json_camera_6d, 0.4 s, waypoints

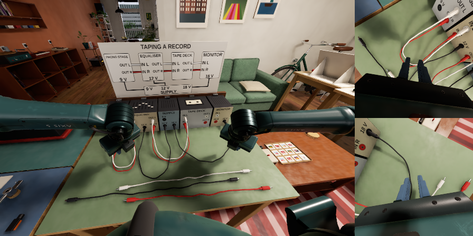R 241 118 504, 27 51 82, 76 42 -51, 21. L -210 116 450, -34 55 76, 62 -48 62, 21. Base. Camera 479, 0 -79 -62
{"right": {"position": [0.241, 0.118, 0.504], "rotation": [0.598, -0.753, 0.274, 0.755, 0.416, -0.507], "gripper": 0.021}, "left": {"position": [-0.210, 0.116, 0.450], "rotation": [-0.709, -0.682, 0.182, 0.619, -0.478, 0.624], "gripper": 0.021}, "base": [0.000, 0.000, 0.000]}

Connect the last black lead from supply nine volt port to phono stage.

{"right": {"position": [0.226, 0.162, 0.461], "rotation": [0.818, -0.572, 0.049, 0.435, 0.562, -0.704], "gripper": 0.021}, "left": {"position": [-0.298, 0.182, 0.401], "rotation": [-0.882, -0.458, -0.108, 0.214, -0.595, 0.775], "gripper": 0.021}, "base": [0.000, 0.000, 0.000]}
